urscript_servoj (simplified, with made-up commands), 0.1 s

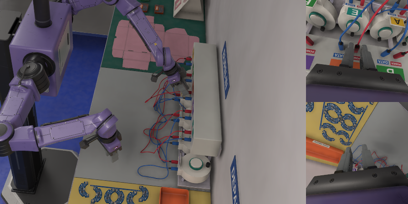R joints 105 102 80 123 -53 -105 15, 391 -416 1032, 13 12 -98, -64 76 0, 26. L joints 128 -13 25 77 -49 -34 77, 661 14 1013, 57 0 -82, 0 100 0, 20. Torso joints 799. Base. Camera 500 -1442 2329, 1 72 -70, 99 7 9
right: servoj([1.8370, 1.7717, 1.4005, 2.1484, -0.9328, -1.8250, 0.2565])
right: rq_move(185)
left: servoj([2.2395, -0.2260, 0.4374, 1.3438, -0.8545, -0.5879, 1.3477])
left: rq_move(201)
set_torso([0.799])
set_base([0.000, 0.000, 0.0000])

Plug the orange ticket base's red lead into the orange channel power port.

right: servoj([1.8371, 1.7747, 1.4002, 2.1515, -0.9347, -1.8237, 0.2558])
left: servoj([2.4149, -0.2390, 0.4503, 1.6104, -0.9533, -0.4976, 1.5016])
